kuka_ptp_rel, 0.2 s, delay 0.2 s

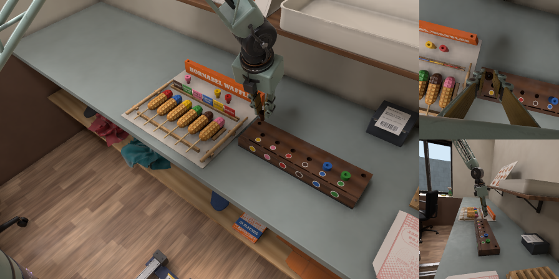R joints 12 49 95 15 22 -32, 932 -165 901, 27 4 -96, 11 -99 -1, 23. Torso joints 154. Camera 252 -576 1622, 48 47 -74, 65 -76 -7

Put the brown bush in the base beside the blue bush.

PTP_REL {A1 3.00, A2 0.12, A3 -0.63, A4 0.16, A5 0.32, A6 -0.65}
GRIP(0.0)
